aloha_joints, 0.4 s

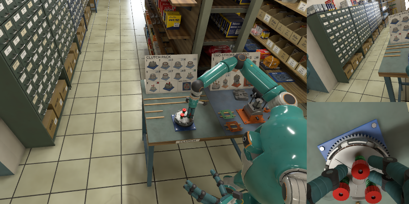R joints 110 61 -102 98 106 -71 -43, 486 -194 107, 2 -1 -100, -13 99 -1, 26, tips 0 -22 145, 12 21 147, -12 21 146. L joints -6 52 53 137 -76 53 -124, 360 334 338, 81 -58 -7, -56 -75 -36, 126, tips 0 75 145, 12 -74 147, -12 -74 147. Torso joints 477. Base. Camera 445 679 1011, 23 -68 -70, -93 -36 4
[-0.110, 0.906, 0.927, 2.398, -1.334, 0.928, -2.164, 1.00, 0.000, 0.075, 0.145, 0.012, -0.074, 0.147, -0.012, -0.074, 0.147, 1.922, 1.066, -1.779, 1.716, 1.849, -1.232, -0.751, 0.21, 0.000, -0.022, 0.145, 0.012, 0.021, 0.147, -0.012, 0.021, 0.146, 0.477, 0.000, 0.000, 0.000]

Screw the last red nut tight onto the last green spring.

[-0.110, 0.907, 0.932, 2.399, -1.332, 0.928, -2.162, 1.00, 0.000, 0.075, 0.145, 0.012, -0.074, 0.147, -0.012, -0.074, 0.147, 1.880, 1.069, -1.710, 1.710, 1.818, -1.273, -1.629, 0.21, 0.000, -0.021, 0.145, 0.012, 0.021, 0.147, -0.012, 0.021, 0.146, 0.476, 0.000, 0.000, 0.000]
